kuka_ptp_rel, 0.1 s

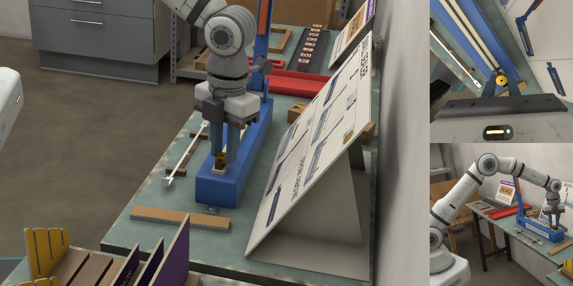R joints 29 44 77 0 59 -71, 622 -306 89, 0 1 -100, 68 -74 -1, 24. Torso joints 443. Base. Camera 506 -1198 592, 10 88 -47, 100 -9 4

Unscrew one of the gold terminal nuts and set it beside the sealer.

PTP_REL {A1 0.07, A2 -0.18, A3 0.29, A4 0.02, A5 -0.13, A6 -12.70}
GRIP(11.5)
